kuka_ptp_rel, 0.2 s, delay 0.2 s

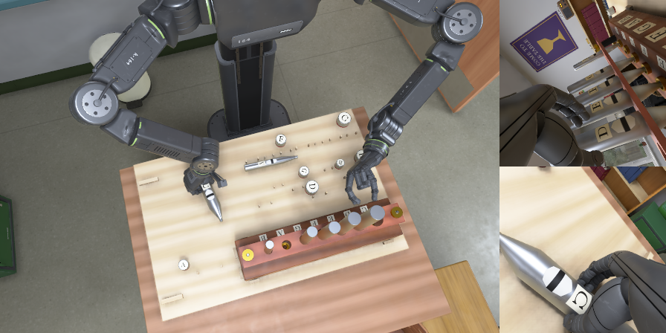R joints 95 53 -133 118 -118 70 -26, 402 -270 33, -5 32 -95, 15 -93 -32, 31, tips 13 17 104, 20 61 105, 5 61 105, -9 35 47, -18 35 43. L joints 84 52 -117 105 -73 -33 80, 602 120 211, 98 -11 -16, 7 97 -23, 39, tips 12 -13 104, 20 -65 106, 5 -64 105, -9 -34 56, -18 -33 50. Torso joints 873. Base. Camera 753 -219 1133, -32 8 -94, 27 96 -1

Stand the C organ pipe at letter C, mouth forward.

R: GRIP(16.5)
L: PTP_REL {A1 0.69, A2 0.07, A3 0.41, A4 2.27, A5 10.50, A6 -3.68, A7 -3.02}
L: GRIP(38.9)
